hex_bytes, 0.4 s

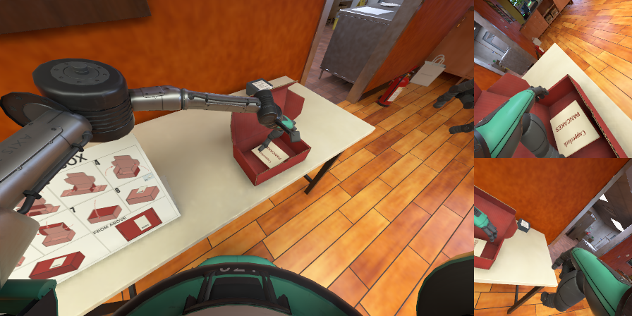R 467 216 287, -2 95 31, -10 -31 95, 32, tips 15 15 125, 15 79 125, 6 44 74, -10 40 66, -22 39 60. L 148 429 413, -8 99 10, -81 0 -58, 96, tips 15 36 107, 21 -123 113, 4 -124 114, -12 -123 111, -28 -117 92. Base. Head 0 48. Camera 1346, 0 79 62, 100 0 0

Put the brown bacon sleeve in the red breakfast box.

800800800800800800AB48008008008008008008008008008008008008008008008D89E63ED7F67D87900008017CC834800800800800800800800800800800800800800800800800800
